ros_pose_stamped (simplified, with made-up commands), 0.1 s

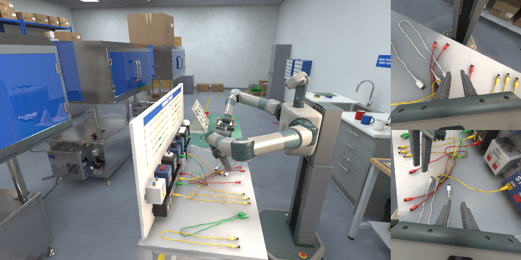R 548 -55 913, 21 50 -84, 89 -46 -6, 30. L 473 147 895, -45 -13 -88, -55 82 16, 30. Base. Camera 543 1384 1623, 11 -93 -35, -99 -12 0
right_pose: {position: {x: 0.5485, y: -0.0548, z: 0.9126}, orientation: {x: -0.824, y: -0.491, z: -0.226, w: 0.169}}
right_gripper: {position: 0.0304}
left_pose: {position: {x: 0.4729, y: 0.1472, z: 0.8947}, orientation: {x: 0.299, y: -0.923, z: -0.006, w: 0.241}}
left_gripper: {position: 0.0298}
base: {forward: 0.0000, left: 0.0000, turn_left: 0.000}

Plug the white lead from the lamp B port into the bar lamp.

right_pose: {position: {x: 0.5452, y: 0.0089, z: 0.8922}, orientation: {x: -0.774, y: -0.546, z: -0.256, w: 0.191}}
left_pose: {position: {x: 0.4395, y: 0.1964, z: 0.8898}, orientation: {x: 0.140, y: -0.938, z: 0.026, w: 0.316}}
base: {forward: -0.0001, left: 0.0000, turn_left: 0.000}
